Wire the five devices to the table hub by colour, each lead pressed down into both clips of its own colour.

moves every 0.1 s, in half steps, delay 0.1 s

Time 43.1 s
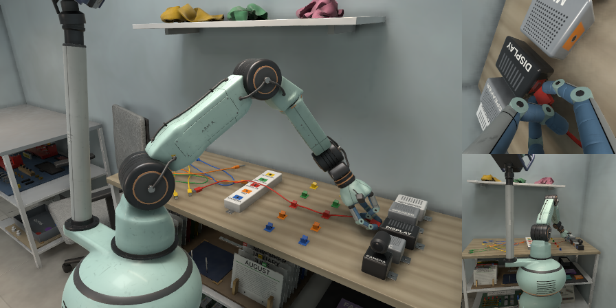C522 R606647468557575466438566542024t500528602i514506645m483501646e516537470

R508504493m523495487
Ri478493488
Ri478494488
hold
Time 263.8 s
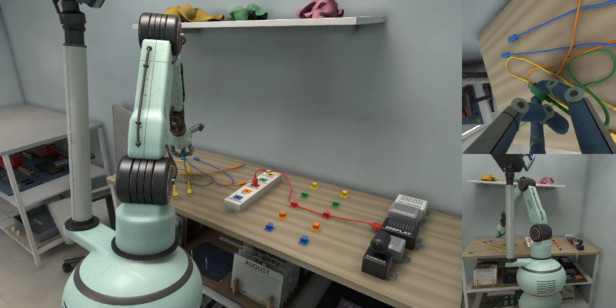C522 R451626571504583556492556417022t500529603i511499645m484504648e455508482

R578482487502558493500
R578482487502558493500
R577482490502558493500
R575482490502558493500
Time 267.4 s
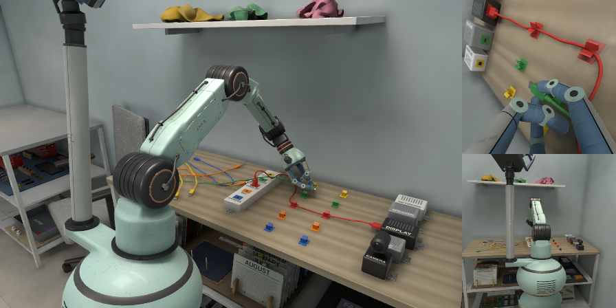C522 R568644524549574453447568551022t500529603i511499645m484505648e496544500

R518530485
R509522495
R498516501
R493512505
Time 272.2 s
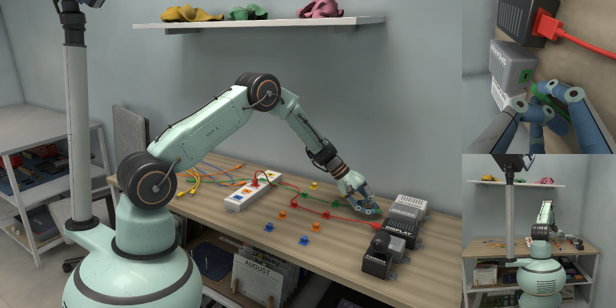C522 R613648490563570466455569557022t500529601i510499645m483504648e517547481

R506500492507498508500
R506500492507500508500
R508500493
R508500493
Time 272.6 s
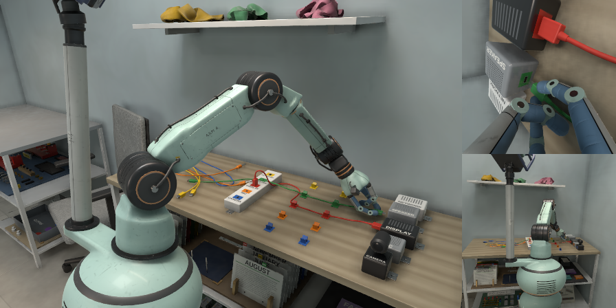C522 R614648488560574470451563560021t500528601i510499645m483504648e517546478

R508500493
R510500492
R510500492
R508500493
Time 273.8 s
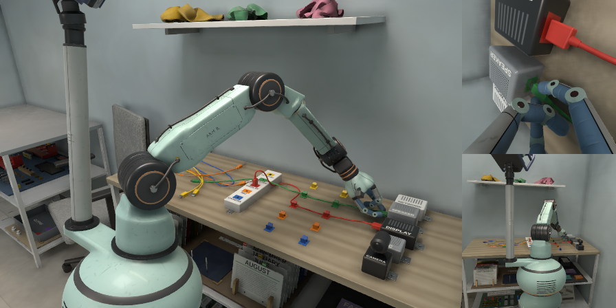C522 R617648486562574473453562562022t500529601i510501645m483505648e519546476

R505500496498500501500
R507500495492500507500
R508500497489500510500
R508500497486500509500
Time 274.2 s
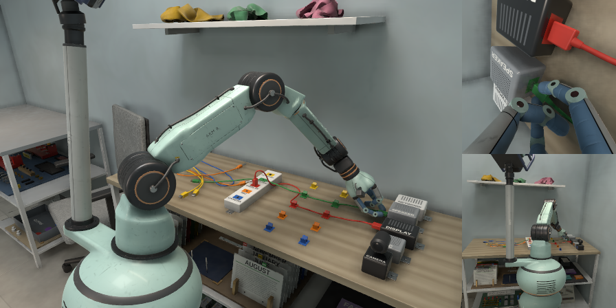C522 R617648486560575471451563561022t500529601i510501645m483505648e519546476

R506500498488500508500
hold
R504502494500500500500
R504502492506500494500
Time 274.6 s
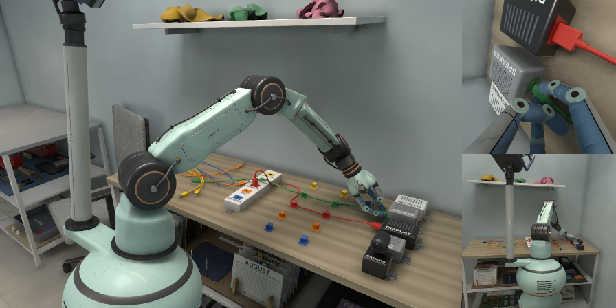C522 R618648486557575467448564557022t500528601i510502645m483505648e520549477

R504502494508502493500
R504502494505502496500
hold
hold
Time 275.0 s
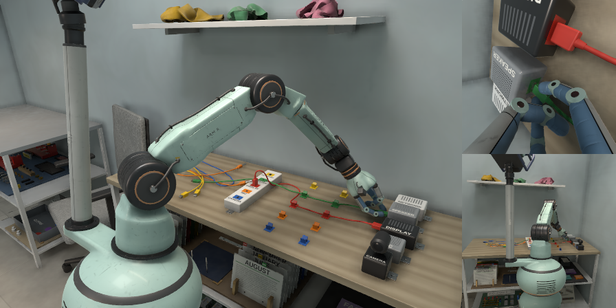C522 R618648486559575470450563560022t500529601i510502645m483506648e519547476

R504502494500494500500
R506502492500488500500
R505502490499486498500
R506502492499488498500
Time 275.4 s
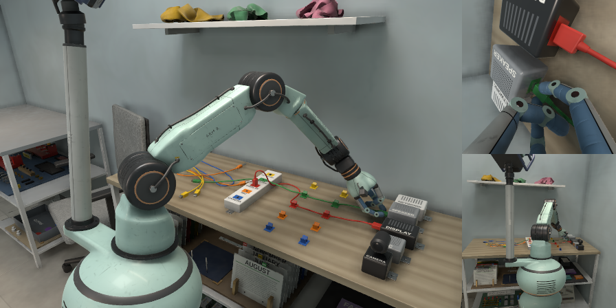C522 R618648485561575474447563557022t500529601i510502646m483506648e519546475

R506502494500492500500
R506502494500498500500
R509500495500506500500
R509502497500514500500
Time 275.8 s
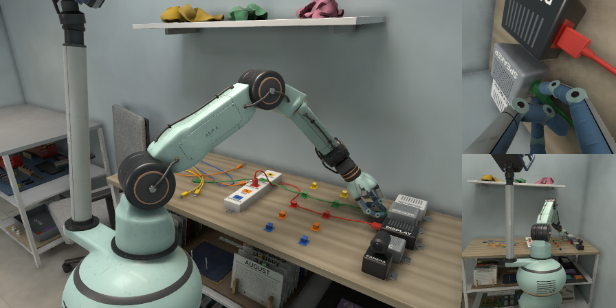C522 R618648485562575477445563554022t500529601i510502646m483506648e519544474

R508502497500520500500
R508502497500524500500
R508502497499522498500
R508502497499518498500
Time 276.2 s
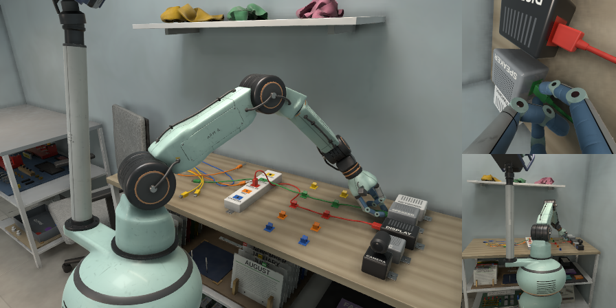C522 R618647485558575468453563562022t500529601i511503646m484507648e520548476

hold
hold
R506502492498496501500
R506502492498490501500
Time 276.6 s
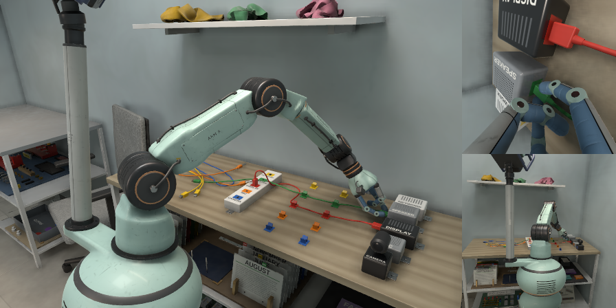C522 R619648485557575465457563564022t500528601i511502646m484507648e520550477

R506502492500488500500
R504502492500488500500
R504502492500492500500
hold
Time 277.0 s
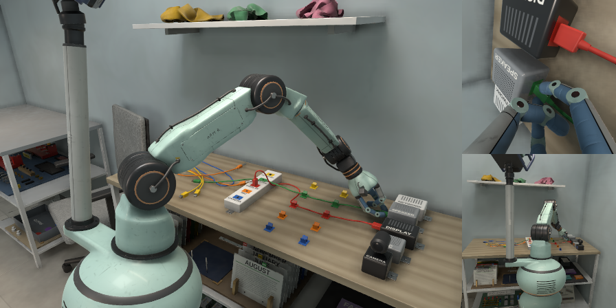C522 R619648485559575470451563560023t500529601i510503646m483507648e520548476

hold
hold
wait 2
R502502495
R501502497
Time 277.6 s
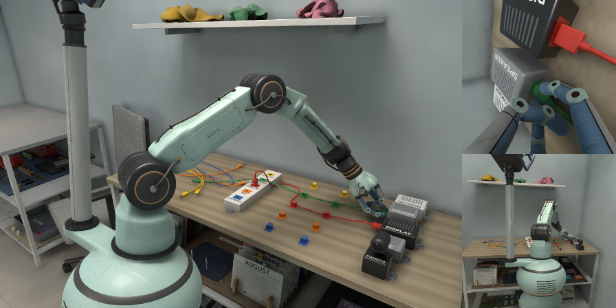C522 R619648485559575471450563560022t500528601i510503646m483507648e520547476

R499504498
R499504498
hold
hold
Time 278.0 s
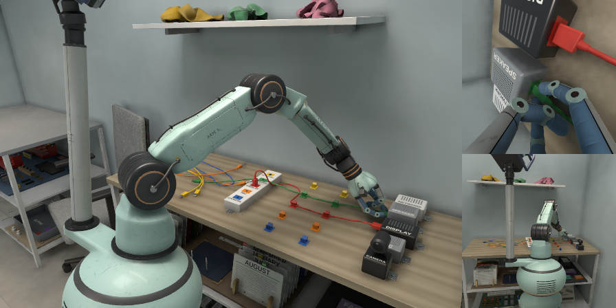C522 R618648485560575470451563560022t500529601i510502645m483506648e520547476

Rt500500502i510506499m497502500
Rm496503500
Rt500500501i510506499m495503500
Ri509505500
Ri503502502m501501500
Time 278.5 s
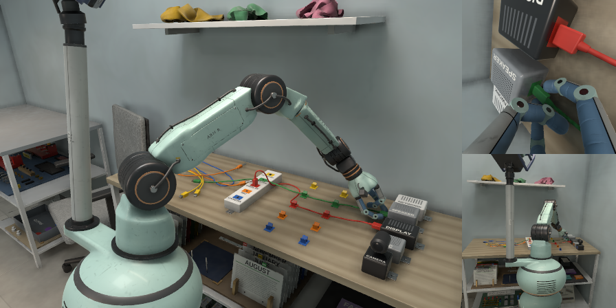C522 R618648485559575470451563560031t500529603i518507644m479508648e520547476

Rt500500499i499502502m503501499
Ri497501502
Rt500499500i497501501m502501499
Rt500500501
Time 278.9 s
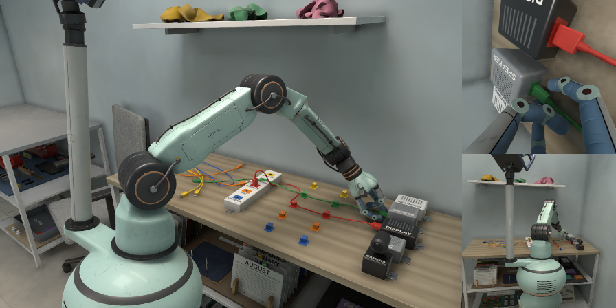C522 R618648485559575470451563560033t500529602i520510646m480510647e520547476

Rm502501499
Rm503501499
Rm504501499
R500496500
R500472500m504499500
R496446501500498500500
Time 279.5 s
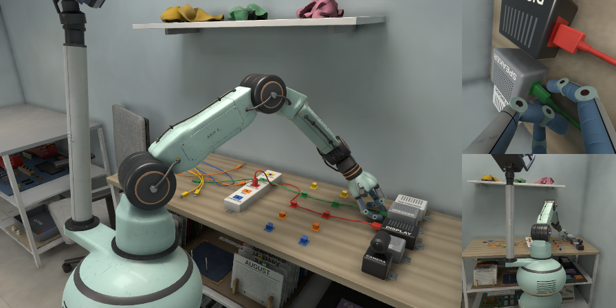C522 R618647485559575470451563560032t500529603i519510646m482512647e520547476

R481432507496490501500m502498500
R465432515492480503500m498499500
R444444526489462506500m497500500
R425462533484446508500
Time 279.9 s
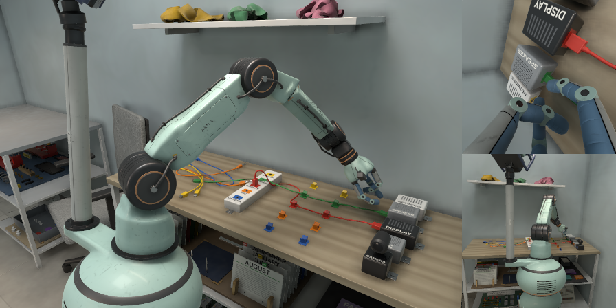C522 R613633487562574475444565551030t500529603i519510646m484509647e513537474

R416470534482436509500
R420474532482436509500
R422474532484436508500
R424476531486436507500
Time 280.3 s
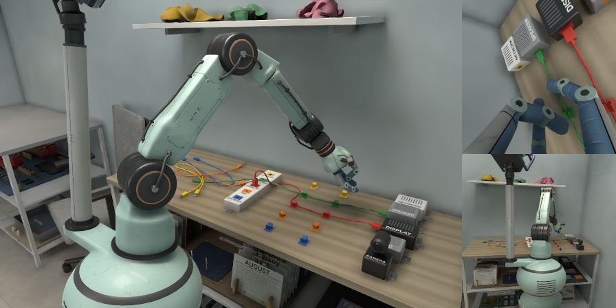C522 R595626495565576495425565510031t500529603i519510646m482510647e500521471

R423476529487434505500
R429478527488438502500
R448484521492454501500
R469492513494470502500
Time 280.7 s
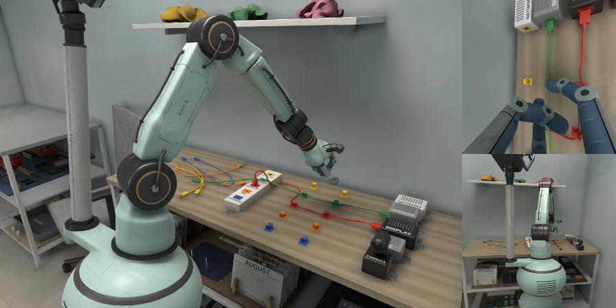C522 R579621502561578517428563469031t500529603i519510646m482510647e489511465

R480498509496478501500
R480496509496480501500
R477494508496480501500
R477494508496480501500
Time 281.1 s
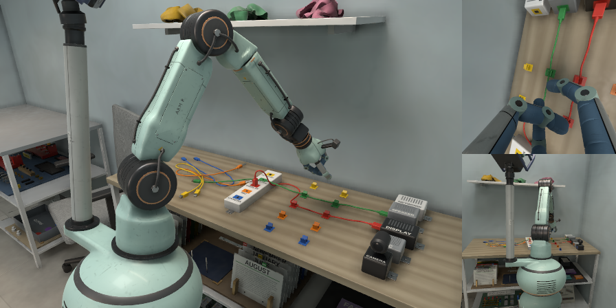C522 R574620505557579524435561455031t500529603i519510646m482510647e485508463

R467494514496468499500
R447490523493450498500
R435486525490438497500
R432488528491434499500
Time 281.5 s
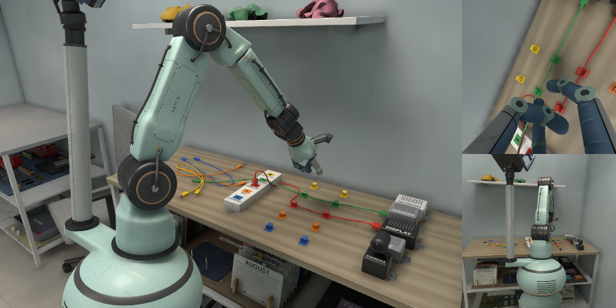C522 R564618509548580536452559435031t500529603i519510646m482510647e481506461

R432492528491434499500
R433494528491432499500
R436496529491432499500
R438496528491434499500
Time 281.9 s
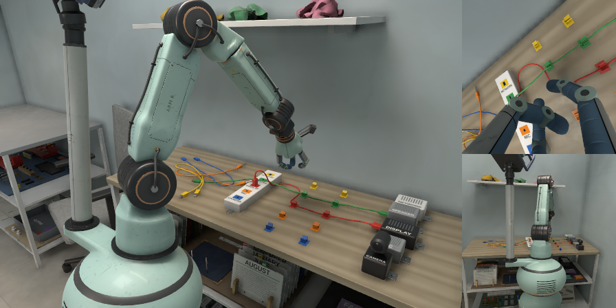C522 R549616515527582550492554416031t500529603i519510646m482510647e477503458

R438498528494434500500
R440500528494432500500
R442500529494434500500
R442500529494434500500
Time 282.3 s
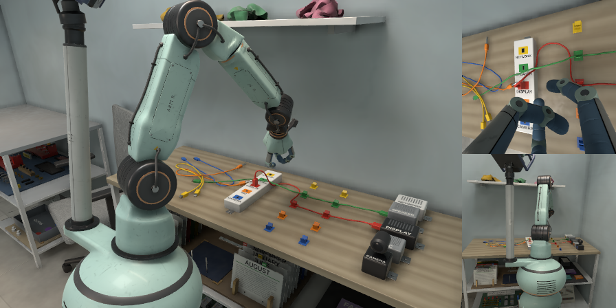C522 R534615521502585553535549420031t500529603i519510646m482510647e477503459

R442500529494432500500
R444500528494434500500
R443502531496434501500
R445502530496434501500
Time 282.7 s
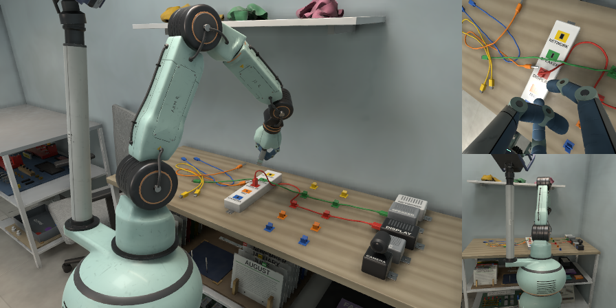C522 R521615527478587543570545445031t500529603i519510646m482510647e479506463

R445502530496432501500
R445504530494434502500
R445504530494434502500
R446504532495436504500
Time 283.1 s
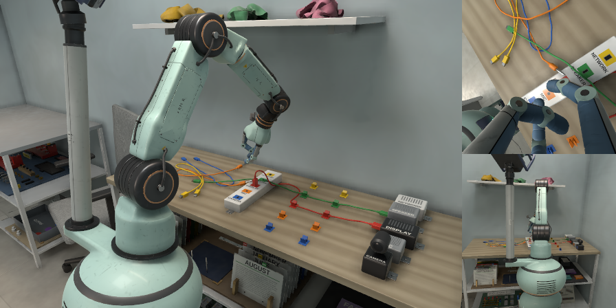C522 R508616533460588524588544485031t500529603i519510646m482510647e482510470

R444506533495434504500
R442508535495434504500
R442510535492434503500
R442510535492434503500
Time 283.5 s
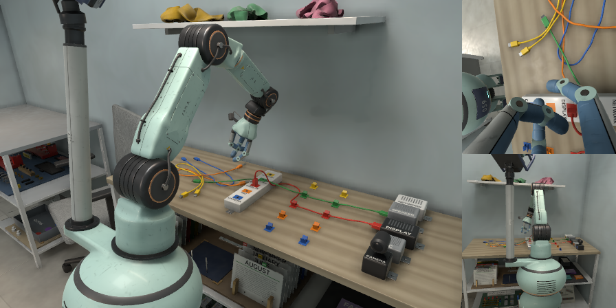C522 R495617540453588497584546528031t500529603i519510646m482510647e482516481

R439512538492436503500
R439514538492436503500
R436518540491436503500
R434522540488436502500
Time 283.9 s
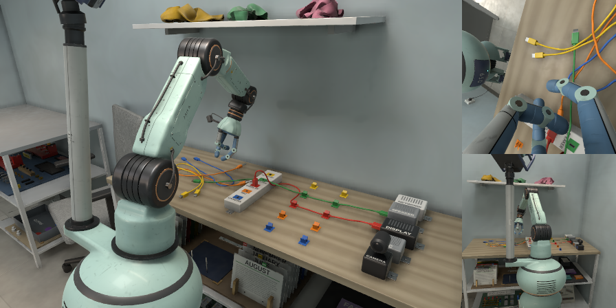C522 R482620547460586469560550562031t500529603i519510646m482510647e478524495

R434534536484438503500
R440548528482444502500
R450562515482454502500
R466572501485470501500
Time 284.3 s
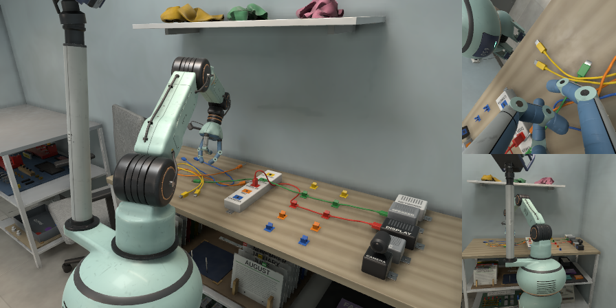C522 R469628553478580444527560575031t500529603i519510646m482510647e469539510

R482570491492484501500
R492562488
R497542491500500500500
hold
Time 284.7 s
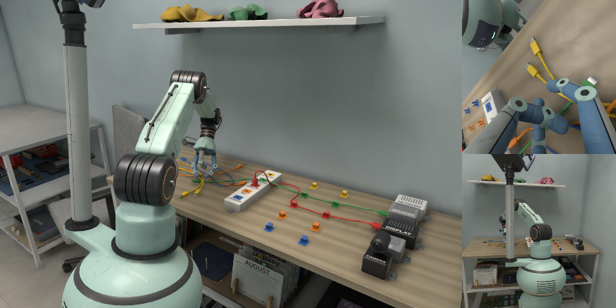C522 R466642551484576437519565574031t500529603i519510646m482510647e465549517

R500502500
hold
hold
R497502486
R494508464
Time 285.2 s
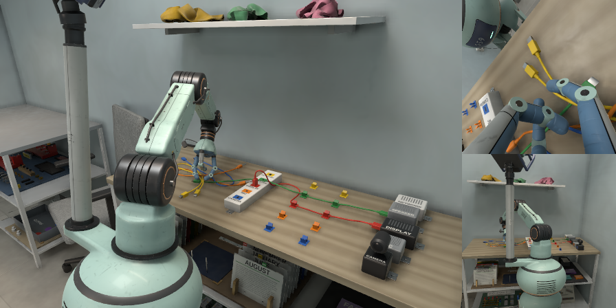C522 R466643551484577438519564574031t500529603i519510646m482510647e466550518

R492510452502502499500
R489514451
R490516461502502499500
R494520470
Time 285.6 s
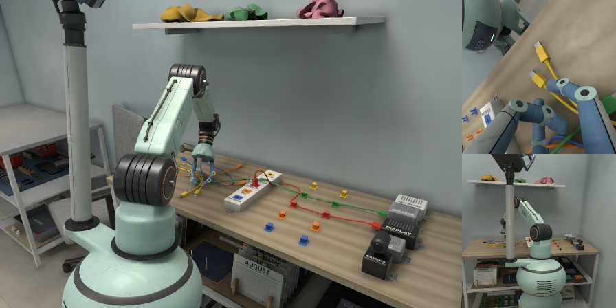C522 R464646542484577438520564574031t500529603i519510646m482510647e466543514

R497524480
R498524488
R497518492
R499508496
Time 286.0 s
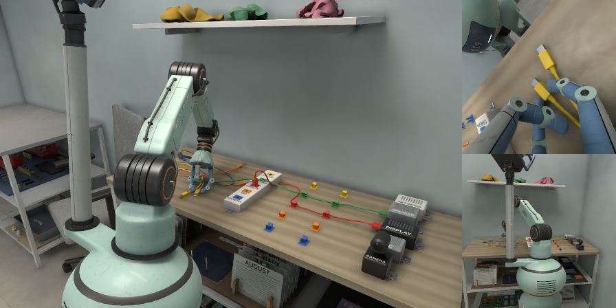C522 R463651537484577439521563575031t500529603i519510646m482510647e466543514

Ri500501501m500501500
Ri500502502m499503501
Ri500504502m499504501
Ri501505502m498505501
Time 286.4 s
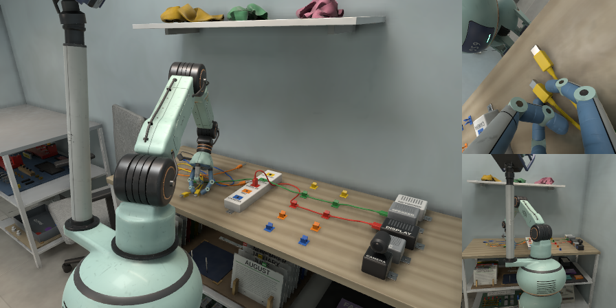C522 R463651537483577439521563575030t500529603i518509646m482509646e466543514

Ri493500501m506499501
Ri484493496m516493496
Rm515493496
Ri488497496m511497496
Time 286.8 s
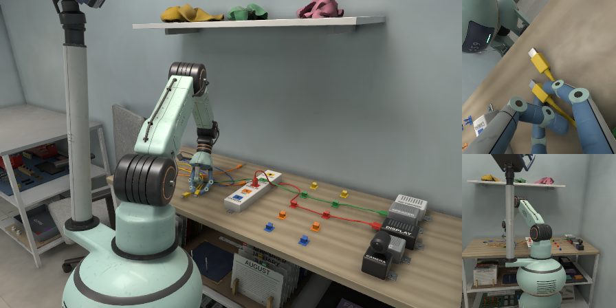C522 R463652537483577439521563575023t500529603i513506647m486507647e466543514

Ri488501496
Rm511500496
Ri489501496
hold
hold
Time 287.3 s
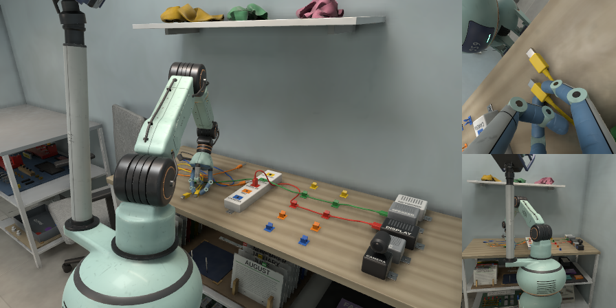C522 R463652537483577439521563575023t500529603i513505648m486506647e466543514

hold
hold
R501486502
R501472502
